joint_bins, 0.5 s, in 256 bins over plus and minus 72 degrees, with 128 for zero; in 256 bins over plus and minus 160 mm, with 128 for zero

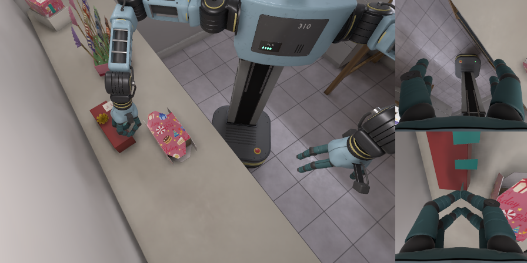R joints 79 100 -87 111 -101 69 58, 408 -511 966, 24 -12 -96, -68 69 -26, 0, tips 19 -6 130, 19 5 130, -19 6 130, -19 -5 130. L joints 106 29 -90 83 -77 99 -35, 509 114 1120, 0 0 -100, 0 -100 0, 112, tips 19 66 131, 19 -66 131, -19 -66 131, -19 66 131. Torso joints 729. Base. Camera 718 -192 1680, -43 -8 -90, -14 99 -2

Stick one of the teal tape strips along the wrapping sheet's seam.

128 128 129 128 128 129 128 0 128 128 128 128 128 128 128 128 128 128 128 128 128 128 128 128 128 128 128 255 128 128 128 128 128 128 128 128 128 128 128 128 128 128 128 128
